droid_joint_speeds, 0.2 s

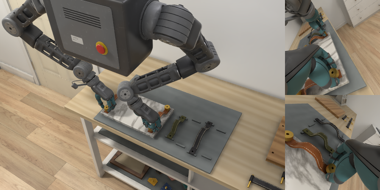R joints 45 9 -134 110 48 -103 -145, 72 -123 55, -1 0 -100, 10 -100 0, 26, tips 15 26 124, 24 67 125, 6 67 126, -10 40 66. L joints -12 62 -71 123 15 -23 -14, 68 134 55, 1 0 -100, -8 100 0, 25, tips 15 -26 124, 24 -66 125, 6 -67 126, -10 -40 66. Torso joints 553. Base. Camera -665 -621 1094, 59 43 -69, 54 -84 -6

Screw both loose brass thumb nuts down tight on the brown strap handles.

[0.09, -0.21, -0.30, 0.06, -0.21, -0.06, -0.33, 0.81, 0.000, 0.013, -0.002, 0.000, -0.012, 0.000, 0.000, 0.000, 0.000, 0.000, 0.000, 0.000, -0.57, -0.08, 0.48, 0.01, -0.60, 0.03, 0.62, 0.82, 0.000, -0.009, 0.000, 0.000, 0.012, 0.000, 0.000, 0.000, 0.000, 0.000, 0.000, 0.000, 0.000, 0.000, 0.000, 0.00]
